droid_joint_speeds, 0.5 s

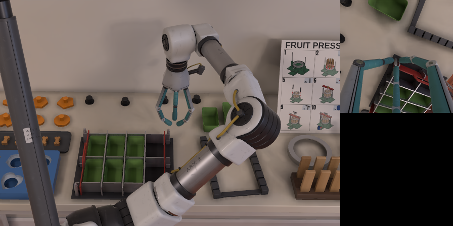R joints 35 133 -8 98 -47 89 25, 490 -440 925, -3 1 -100, -91 40 3, 16, tips 0 -14 199, 13 7 199, -12 7 199. Torso joints 69. Base. Camera -563 -7 1980, 69 -27 -67, -34 -94 3

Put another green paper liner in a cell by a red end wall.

[-0.06, -0.01, -0.14, -0.25, 0.01, -0.01, 0.86, 0.91, 0.000, 0.000, 0.000, 0.000, 0.000, 0.000, 0.000, 0.000, 0.000, 0.002, 0.000, 0.000, 0.000]
